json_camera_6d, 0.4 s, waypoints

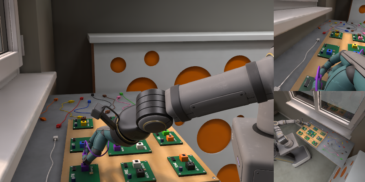R -115 148 654, -65 76 8, -13 -21 97, 2, tips 15 30 90, 15 51 91, 5 38 53. Base. Camera 1133, -1 -98 -22
{"arm": {"position": [-0.115, 0.148, 0.654], "rotation": [-0.751, -0.615, -0.238, -0.135, -0.210, 0.968], "gripper": 0.002, "thumb": [0.015, 0.030, 0.090], "index": [0.015, 0.051, 0.091], "middle": [0.005, 0.038, 0.053]}, "base": [0.000, 0.000, 0.000]}

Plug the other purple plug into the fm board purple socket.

{"arm": {"position": [-0.114, 0.144, 0.653], "rotation": [-0.752, -0.615, -0.238, -0.135, -0.210, 0.968], "gripper": 0.000, "thumb": [0.015, 0.033, 0.088], "index": [0.016, 0.046, 0.089], "middle": [0.005, 0.038, 0.053]}, "base": [0.000, 0.000, 0.000]}
